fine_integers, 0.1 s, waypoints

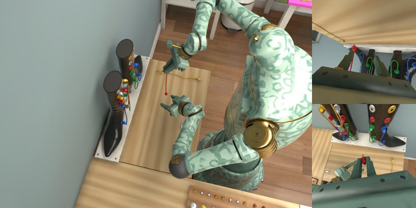R 467 -82 298, 53 21 -82, 37 -93 0, 14. L 439 -26 109, 67 -47 -57, 58 82 0, 60. Base. Camera 348 730 1459, 9 -47 -88, -97 -22 2
46682,-8202,29778,-28393,-5436,-8916,1412,43875,-2556,10900,6668,20960,-3453,6034,0,0,0

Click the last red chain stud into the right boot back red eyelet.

46999,-8011,31676,-28451,-5234,-8943,0,44955,-6289,10690,6530,21018,-3586,6034,2,1,-3
